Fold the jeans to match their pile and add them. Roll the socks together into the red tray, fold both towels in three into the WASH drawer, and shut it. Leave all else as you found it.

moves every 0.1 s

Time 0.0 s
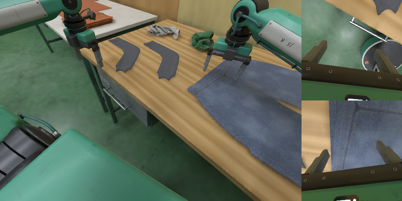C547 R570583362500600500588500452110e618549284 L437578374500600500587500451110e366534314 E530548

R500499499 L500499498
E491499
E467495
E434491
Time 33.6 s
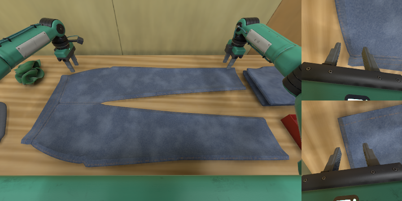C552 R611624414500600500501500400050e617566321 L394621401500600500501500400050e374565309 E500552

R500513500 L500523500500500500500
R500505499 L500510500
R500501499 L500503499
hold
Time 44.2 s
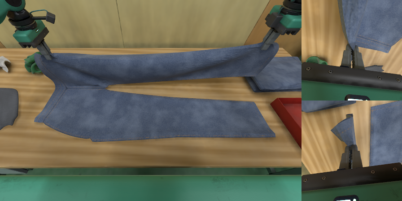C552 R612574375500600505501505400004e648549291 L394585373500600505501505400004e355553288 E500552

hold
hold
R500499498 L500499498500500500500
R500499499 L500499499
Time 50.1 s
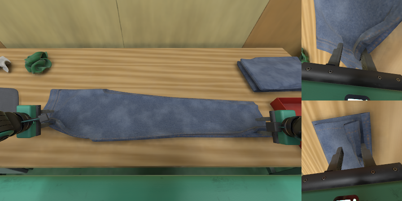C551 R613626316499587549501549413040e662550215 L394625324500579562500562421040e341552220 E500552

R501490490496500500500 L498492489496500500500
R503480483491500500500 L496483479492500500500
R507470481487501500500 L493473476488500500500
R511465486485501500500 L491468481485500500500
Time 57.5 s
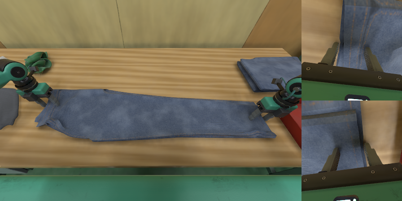C551 R622633329492600500600508501057e664559246 L380633345509600501600491501060e343565259 E500552

R497501499 L503503499500500500497
R497501499500500500497 L504503499
L503503499500500500497
R497501500500500500497 L503503500
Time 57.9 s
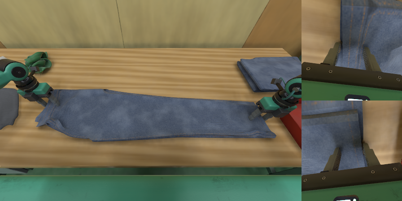C551 R621633329491600500600509501051e664559246 L381633345509600500600491501054e343565259 E500552

R497501500 L503503499500500501497
R497501500500500500497 L503503499
R497501499 L503503499500500500497
R497501499500500500497 L503504499499500500500
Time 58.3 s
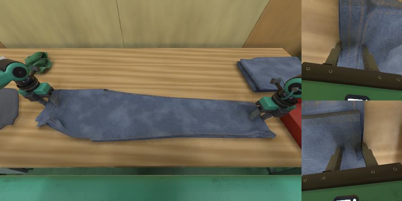C551 R620633329491600500600509501045e664559246 L382633345509600501600491501047e343565259 E500552

L503504499499500501497
R497502500500500499497
L503504499500500501497
R497502499500500500497 L503504499
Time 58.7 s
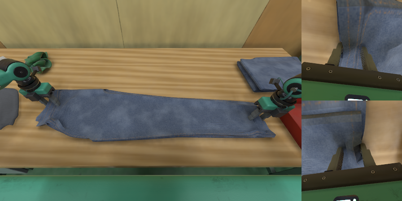C551 R619633329491600500600509501040e664559247 L382633346509600500600491501042e343565260 E500552

R497502499 L503504499500500500497
R497502499499500500497 L503504499
L503505499500500501497
R497503500500500499497
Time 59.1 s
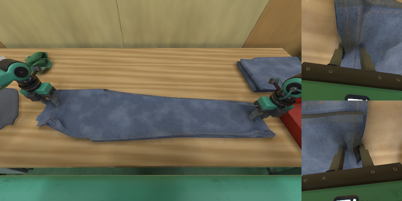C551 R618633329491600500600509500034e664559247 L383633346509600501600491501036e343565260 E500552

L503505499499500501497
R497503499500500500497 L503505499
R497503499 L503505499500500500497
R497503499500500500497 L503505499
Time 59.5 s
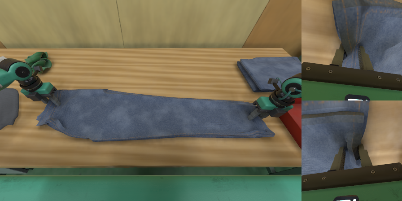C551 R618633329491600500600509500031e664560247 L384633346509600500600491501031e343566261 E500552

R497503499 L503505499500500501497
R497503500 L504505499
R497503500 L503506499499500500497
R497503499 L503506499
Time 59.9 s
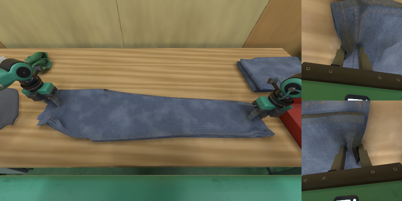C551 R617633329491600500600509500030e664560248 L385633346509600501600491501028e343566261 E500552

R497503499
hold
hold
hold
R499504500500500500490 L501506499500501501490
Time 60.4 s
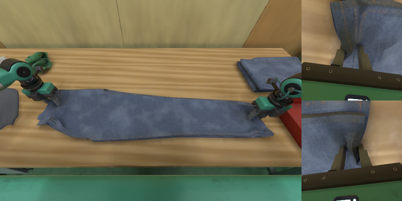C551 R616633329491600500600509500030e664560248 L385633346509600500600491501028e343566261 E500552

R499504500500500500490 L501506499500501501490
R499503499499500499490 L501506499499500500490
R499504499499500499490 L500506498499499500490
R499504499500500500491 L499506498500500501492
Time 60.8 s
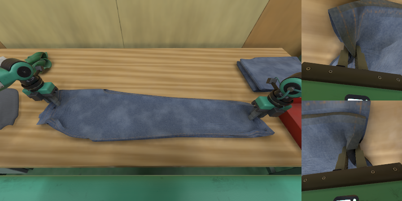C551 R616633329491600500600509500016e664560248 L386633346509600500600491501014e343566262 E500552

R499504499500500500492 L498506498500500501493
R498505499500500500493 L499507499499500501494
R498505499500500500493 L499507499499500501494
R499505499500500500494 L499507498499500501495
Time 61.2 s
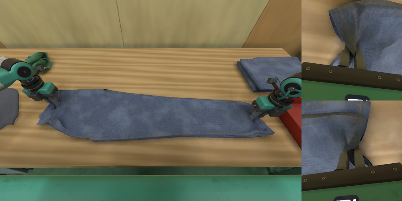C551 R616633329491600501600509500012e664560248 L386633346509600501600491500010e343566262 E500552

R499505499499500500494 L499507499499500500495
R498505499499500500494
hold
R498504499
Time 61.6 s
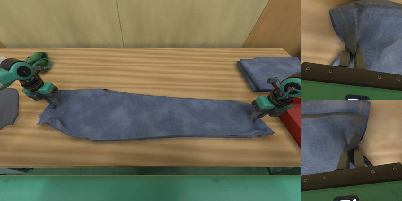C551 R616633329491600500600509500011e664560249 L386633346510600500600490500010e343566262 E500552

R495495499500500502500 L499505498
R491483499500500503500 L499503498
R486470500500500504495
R482460500500500504495 L500502498
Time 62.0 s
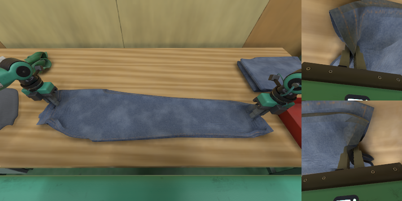C552 R614628329489599500599511500009e664559247 L385632346509600500600491500010e343566261 E500552

R478457499500500504495
R475459499500500503500
R472463500500500502500e499498516
R470465500e498499520
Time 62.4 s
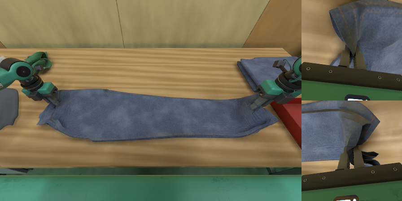C552 R604610328484599500599516500009e664559251 L386632345509600500600491500009e343566261 E500552

R469465500e497500524
R469467499500499499500e495500529
R468467500500500497500e493498534 L499502499
R467468500500500497500
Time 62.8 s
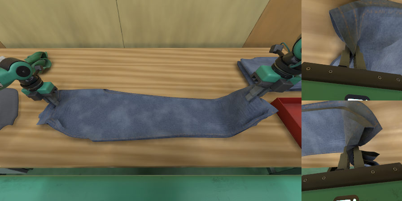C552 R591595328486599500599514501009e661558262 L386632345509600500600491500009e343566261 E500552

R465471500500500497500
R464474500500500497500
R461478500500500496500
R459481500500500495500
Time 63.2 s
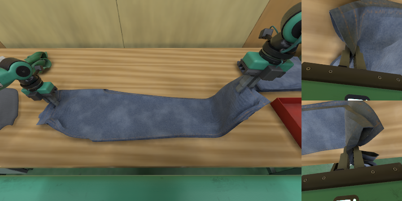C552 R576584328492600500600508500009e655556280 L385632345509600500600491500009e343566261 E500552

R458484500500500495500e474489548
R457487499500500495500e471480545
R457489499500500495500e468474542
R456491499500499494500e465468540
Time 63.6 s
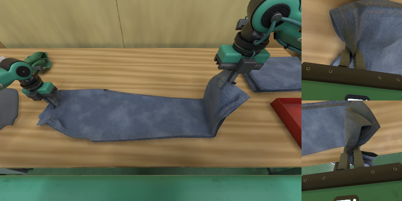C552 R558579328500600500600500500009e643548299 L386632345509600500600491500009e343566261 E500552

R457495500500500494500e461471538 L500502499
R457499500500500494500e459469534
R457505500500500493500e456473533
R458508500500500493500e453480532
